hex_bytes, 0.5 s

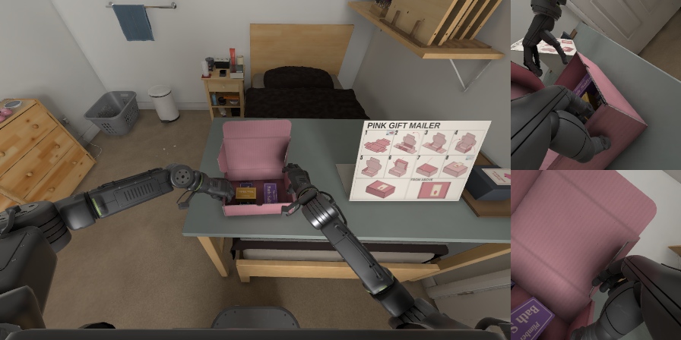R 110 529 395, -17 85 51, -11 -53 84, 58, tips 13 4 105, 19 74 105, 4 74 105, -11 75 102, -23 76 91. L -106 591 358, 10 98 18, -99 10 -2, 4, tips 14 -29 104, 19 -45 105, 2 -45 105, -10 -46 102, -23 -50 92. Base. Head 0 50. Camera 1441, 0 77 64, 100 0 0

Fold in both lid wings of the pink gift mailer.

4C37AE58169F8E961C4868008008007EE8008008008008008008008008008008008007EF7F9800800800FFF800800800800800800800800800800800800800800800800800800800800
